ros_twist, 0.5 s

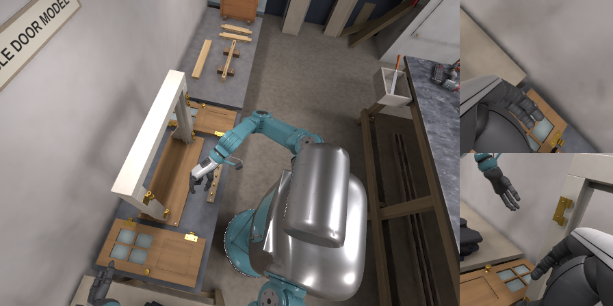R 398 0 319, -9 52 -85, 76 58 28, 19, tips 15 23 125, 15 71 125, 6 43 74. L 558 343 348, 44 -77 -46, -43 -63 65, 46, tips 15 -17 124, 21 -77 126, 4 -78 125. Base. Camera 269 191 1098, 9 -44 -89, -94 -34 7

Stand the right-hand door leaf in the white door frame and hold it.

right_twist: {linear: {x: -0.040, y: 0.177, z: -0.154}, angular: {x: -0.14, y: -0.32, z: 0.54}}
right_gripper: {position: 0.019}
right_thumb: {thumb_x: 0.000, thumb_y: 0.000, thumb_z: 0.000}
right_index: {index_x: 0.000, index_y: 0.000, index_z: 0.000}
right_middle: {middle_x: 0.000, middle_y: 0.000, middle_z: 0.000}
left_twist: {linear: {x: 0.010, y: 0.039, z: -0.157}, angular: {x: -0.10, y: 0.31, z: 0.22}}
left_gripper: {position: 0.046}
left_thumb: {thumb_x: 0.000, thumb_y: 0.000, thumb_z: 0.000}
left_index: {index_x: 0.000, index_y: 0.000, index_z: 0.000}
left_middle: {middle_x: 0.000, middle_y: 0.000, middle_z: 0.000}
cmd_vel: {linear: {x: 0.000, y: 0.000}, angular: {z: 0.000}}
